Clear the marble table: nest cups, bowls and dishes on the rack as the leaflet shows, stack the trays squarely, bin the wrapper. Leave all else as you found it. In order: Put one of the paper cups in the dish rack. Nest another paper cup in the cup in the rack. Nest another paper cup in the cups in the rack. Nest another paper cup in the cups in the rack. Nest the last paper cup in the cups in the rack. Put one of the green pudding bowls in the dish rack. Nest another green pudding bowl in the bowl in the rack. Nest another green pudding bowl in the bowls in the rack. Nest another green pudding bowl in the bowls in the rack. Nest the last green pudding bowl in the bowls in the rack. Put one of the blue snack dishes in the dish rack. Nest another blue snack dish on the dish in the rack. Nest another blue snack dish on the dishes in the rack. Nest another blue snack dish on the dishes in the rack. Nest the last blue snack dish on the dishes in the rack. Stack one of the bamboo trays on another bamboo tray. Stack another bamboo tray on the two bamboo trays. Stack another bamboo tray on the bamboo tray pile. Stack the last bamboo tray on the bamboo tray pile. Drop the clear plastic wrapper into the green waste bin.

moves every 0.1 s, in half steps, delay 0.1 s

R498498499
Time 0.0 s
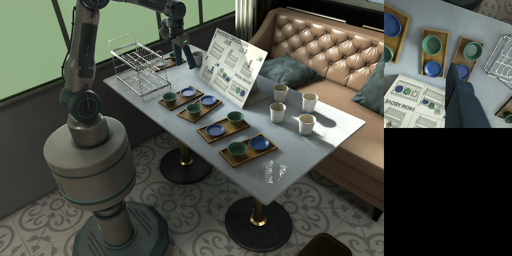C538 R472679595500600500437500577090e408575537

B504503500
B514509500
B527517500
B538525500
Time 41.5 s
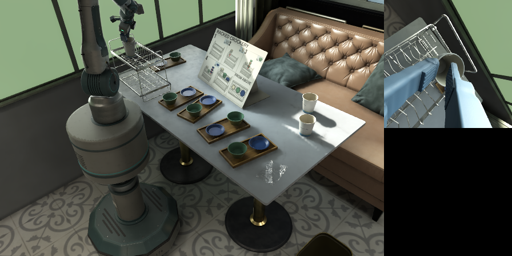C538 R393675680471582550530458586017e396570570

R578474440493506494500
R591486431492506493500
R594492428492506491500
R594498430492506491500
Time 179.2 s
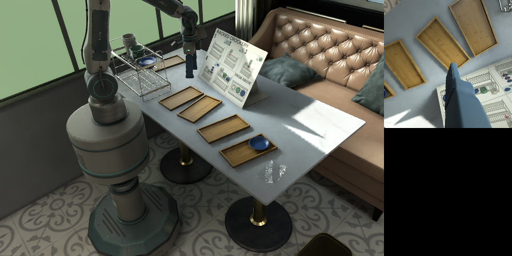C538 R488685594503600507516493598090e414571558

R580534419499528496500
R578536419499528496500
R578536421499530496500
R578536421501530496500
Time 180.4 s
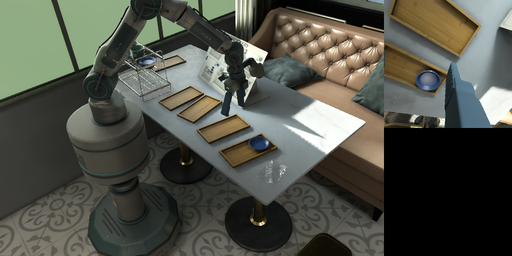C538 R540708543512599505573488567090e455590544

R575540422503528497500
R575540422504528495500
R574542424504530495500
R569544429505528497500
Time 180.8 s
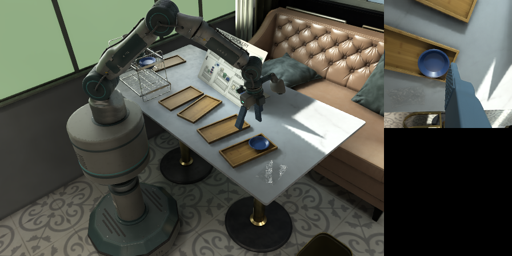C538 R557716527514599506586485550090e467604536

R554544443505522497500
R536536463503516497500
R516520482501510496500
R504506495499504498500
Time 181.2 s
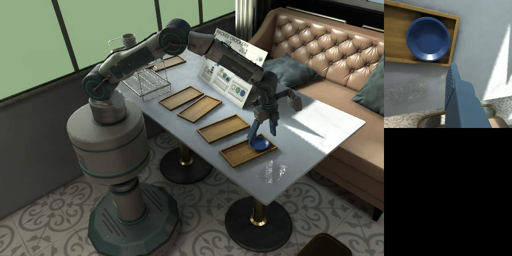C538 R569725515516599507593483534090e476618529

hold
hold
hold
hold
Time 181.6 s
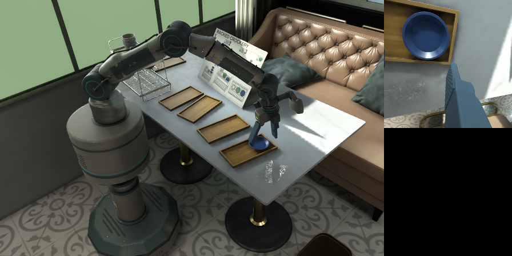C538 R570726514517598506593482532090e477619529

R495496503
hold
hold
hold
R499516502
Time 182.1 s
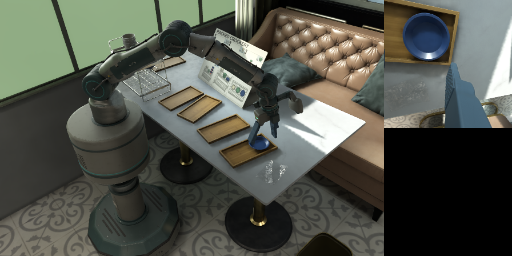C538 R570726514517598506593482532090e477618529

R499534504
R498546506
R498542506
R497534503
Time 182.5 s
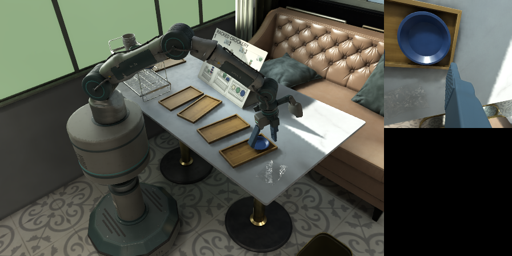C538 R570732515516598506593483532090e479622529

R494524505
R493512510
R491504518
R490500520
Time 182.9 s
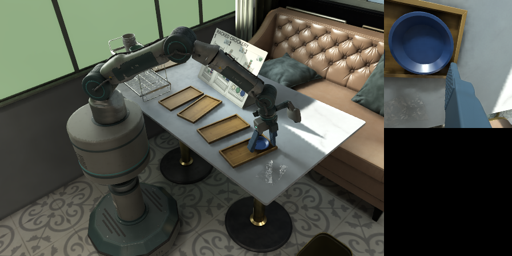C538 R570739516517598506593482532090e480624529

R491498516
R495498509
hold
hold
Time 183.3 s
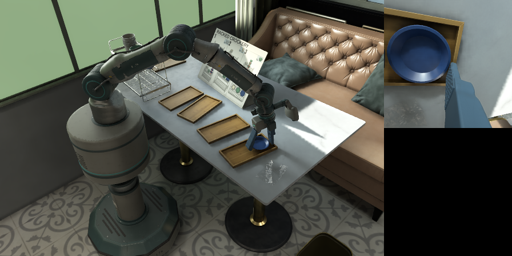C538 R568739519517598506593482532090e480623531

R496496501500500500492
hold
hold
R498498499
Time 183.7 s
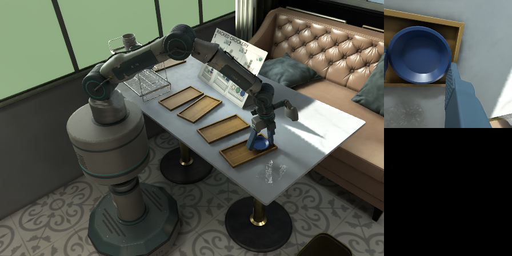C538 R568739520517598506593482532086e480623531

hold
R498498499500500500495
hold
hold
R498476499
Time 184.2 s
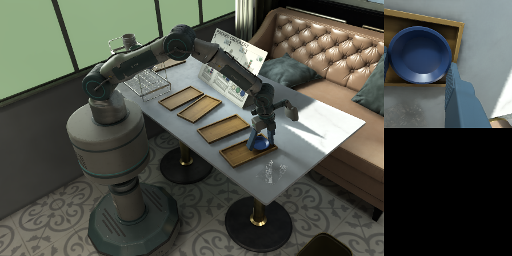C538 R568739520516598506593483532086e480623531

R495456503500498500500
R475440520498490499500
R455438541496480501500
R436438560495474503500
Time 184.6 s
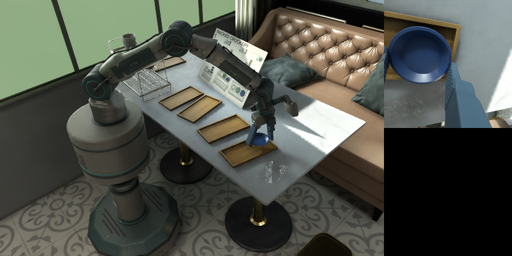C538 R568734520516598506593482534086e477618532

R427444570495472503500
R422448573497470503500
R420448572496470505500
R420450572496470505500
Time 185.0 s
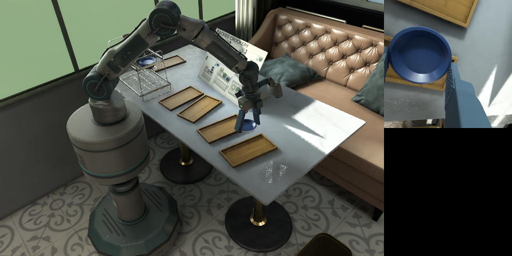C538 R552721535515599505583484554086e466601540

R420452574497470503500
R420452574497470503500
R420452574498470506500
R421454577498470506500
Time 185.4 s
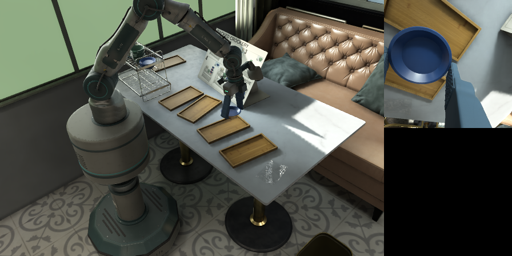C538 R538713548513599505571487569086e453589547

R421454577499470504500
R419454576499470504500
R420454574499470504500
R419454576499470504500
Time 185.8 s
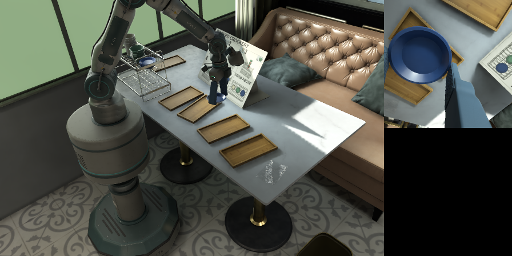C538 R519702565509599505553491585086e439580554

R419456576499470504500
R419456576501470504500
R419456576501470504500
R419456576501470504500
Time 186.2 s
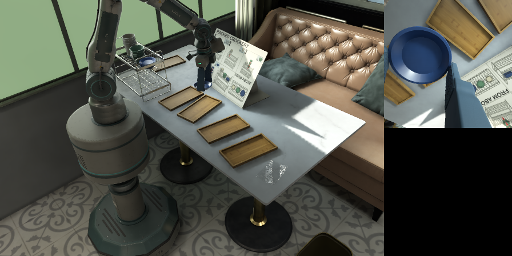C538 R504695579507600505536493593086e424574558

R419458578501470504500
R419458578501470504500
R417458578503470505500
R417460578503470505500
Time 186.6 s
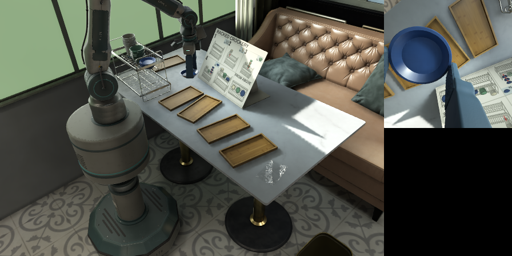C538 R485685597503600506512494599086e411570559

R419462578503470505500
R419462578503470505500
R417462578503470503500
R416466580505470504500
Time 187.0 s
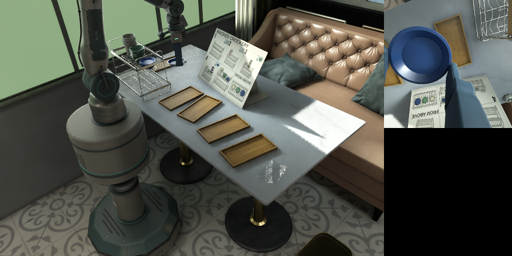C538 R468678613499600507490493599086e402569558

R416468580505470504500
R416472580505470506500
R416474581505470506500
R414478581505470504500
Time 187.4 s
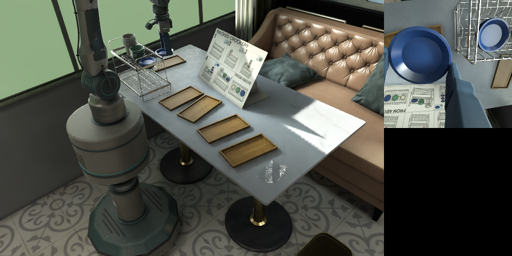C538 R450671629496600509469491595086e398568557

R414484581505470504500
R414496581505470504500
R416512580507470504500
R423536571507470504500
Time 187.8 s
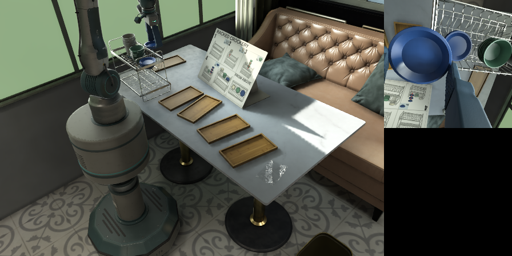C538 R433669645493599510449488585086e397569562

R436556556507472504500
R460562536506478502500
R483554516506484502500
R495530503
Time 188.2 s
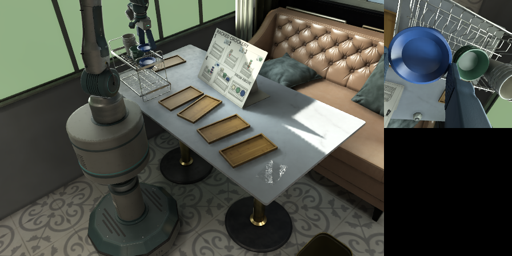C538 R419679657489599512433484573086e399570571

R499510498
hold
hold
hold
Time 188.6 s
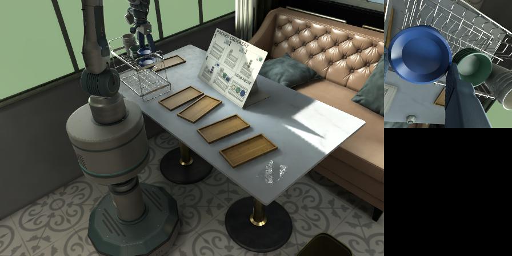C538 R419684658488598513431482570086e400571573

hold
R501496496
R504496495
hold
hold
